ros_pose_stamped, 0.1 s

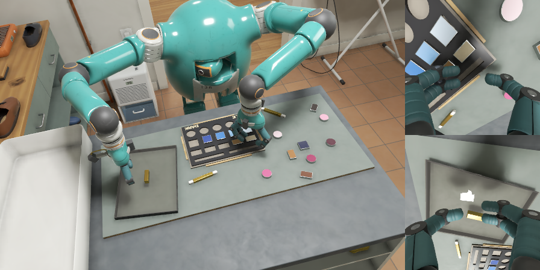R 554 -383 86, 0 0 -100, -99 -16 0, 27, tips 0 -23 129, 12 21 130, -12 22 130. L 513 22 48, 0 0 -100, 74 68 0, 38, tips 0 28 129, 12 -27 131, -12 -27 130. Base. Camera 1187 -213 877, -67 8 -74, 22 97 -10
right_pose: {position: {x: 0.5544, y: -0.3826, z: 0.0858}, orientation: {x: -0.761, y: 0.649, z: -0.001, w: 0.001}}
right_gripper: {position: 0.0275}
right_thumb: {thumb_x: 0.0000, thumb_y: -0.0229, thumb_z: 0.1291}
right_index: {index_x: 0.0115, index_y: 0.0215, index_z: 0.1303}
right_middle: {middle_x: -0.0115, middle_y: 0.0218, middle_z: 0.1304}
left_pose: {position: {x: 0.5134, y: 0.0221, z: 0.0485}, orientation: {x: -0.402, y: -0.915, z: 0.001, w: 0.001}}
left_gripper: {position: 0.0378}
left_thumb: {thumb_x: 0.0000, thumb_y: 0.0281, thumb_z: 0.1294}
left_index: {index_x: 0.0115, index_y: -0.0269, index_z: 0.1305}
left_middle: {middle_x: -0.0115, middle_y: -0.0267, middle_z: 0.1304}
base: {forward: 0.0000, left: 0.0000, turn_left: 0.000}

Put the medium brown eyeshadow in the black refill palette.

right_pose: {position: {x: 0.5541, y: -0.3828, z: 0.0858}, orientation: {x: -0.761, y: 0.649, z: -0.002, w: 0.001}}
right_thumb: {thumb_x: 0.0000, thumb_y: -0.0221, thumb_z: 0.1292}
right_index: {index_x: 0.0115, index_y: 0.0209, index_z: 0.1302}
right_middle: {middle_x: -0.0115, middle_y: 0.0217, middle_z: 0.1303}
left_pose: {position: {x: 0.5437, y: 0.0729, z: 0.0480}, orientation: {x: -0.258, y: -0.966, z: 0.002, w: 0.001}}
left_gripper: {position: 0.0379}
left_thumb: {thumb_x: 0.0000, thumb_y: 0.0280, thumb_z: 0.1294}
left_index: {index_x: 0.0115, index_y: -0.0269, index_z: 0.1309}
left_middle: {middle_x: -0.0115, middle_y: -0.0265, middle_z: 0.1306}
base: {forward: -0.0001, left: 0.0002, turn_left: 0.000}
